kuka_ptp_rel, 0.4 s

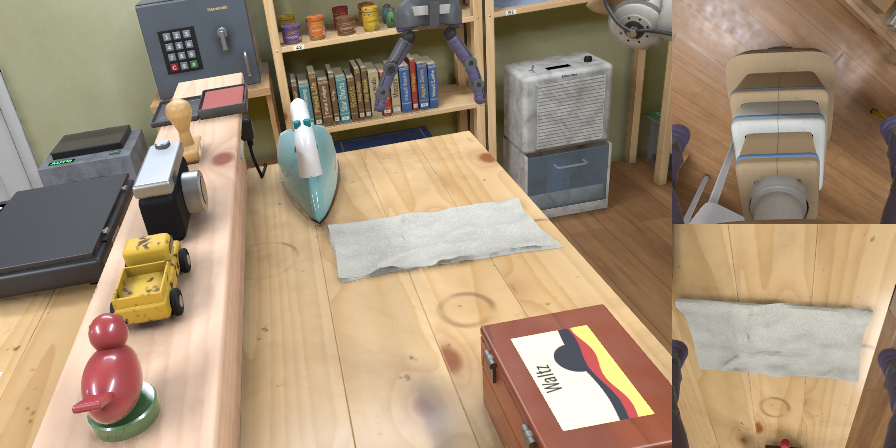R joints -17 143 25 85 -74 48 -20, 408 -440 175, 16 6 -98, -74 66 -8, 126, tips 0 -75 146, 0 74 147. L joints 126 -13 -90 92 -81 31 -72, 283 -24 61, 0 0 -100, 0 -100 0, 126, tips 0 75 146, 0 -74 147. Torso joints 408. Camera 1129 125 474, -58 -66 -47, -69 71 -14

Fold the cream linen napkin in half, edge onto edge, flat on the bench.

END
